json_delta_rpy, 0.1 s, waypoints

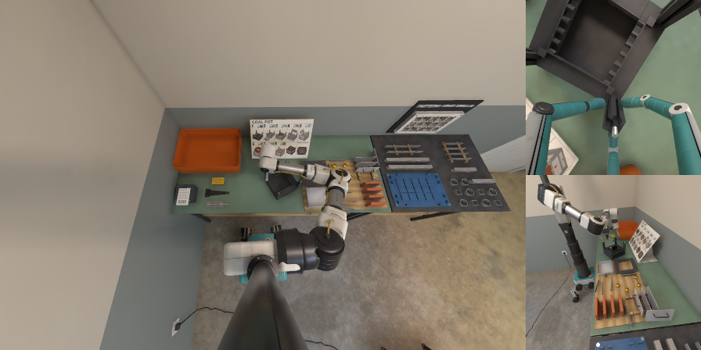R 489 -63 893, 0 0 -100, -42 91 0, 28, tips 0 -20 199, 18 10 198, -18 10 198. Base. Camera 36 -10 1975, 39 -2 -92, -7 -100 0

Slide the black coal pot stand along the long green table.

{"arm": {"position": {"x": -0.1, "y": -0.1, "z": -1.4}, "rotation": {"roll": -0.2, "pitch": -0.1, "yaw": -0.3}, "grip": 0.15, "thumb": {"thumb_x": 0.0, "thumb_y": -1.3, "thumb_z": 0.8}, "index": {"index_x": 0.4, "index_y": 0.4, "index_z": 1.0}, "middle": {"middle_x": -0.4, "middle_y": 0.4, "middle_z": 1.0}}, "base": {"forward": 0.0, "left": -0.4, "turn_left": 0.0}}
